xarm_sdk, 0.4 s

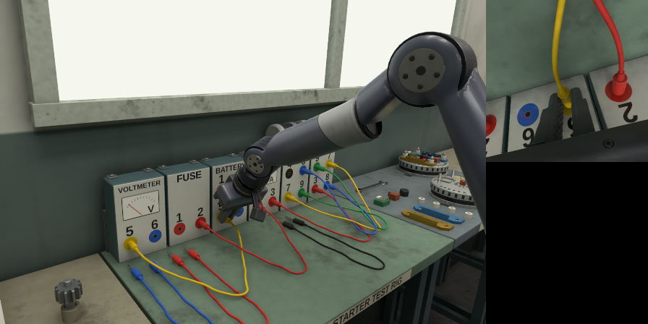R 661 215 48, 58 11 -81, -19 98 0, 13. Base. Camera -78 557 423, 85 -44 -28, -45 -89 3
arm.set_servo_cartesian([661.2, 214.5, 48.3, 179.8, 35.9, -169.0])
arm.set_gripper_position(97)
base.move(0.0, 0.0, 0.0)

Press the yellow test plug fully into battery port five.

arm.set_servo_cartesian([670.9, 215.7, 49.3, 179.8, 36.0, -169.0])
arm.set_gripper_position(0)
base.move(-0.1, -0.1, 0.0)
